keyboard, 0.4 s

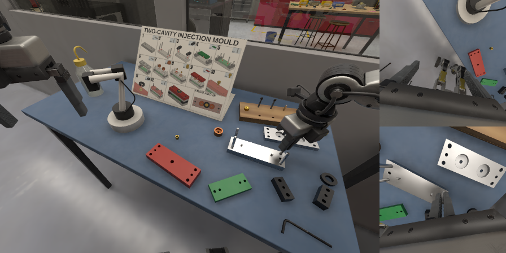R 284 354 268, -1 100 5, 95 -1 32, 6. L -269 182 211, 0 100 0, 97 0 26, 110. Base. Camera 1252, 0 71 70, 100 0 0

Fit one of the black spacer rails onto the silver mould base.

R> r2 z12
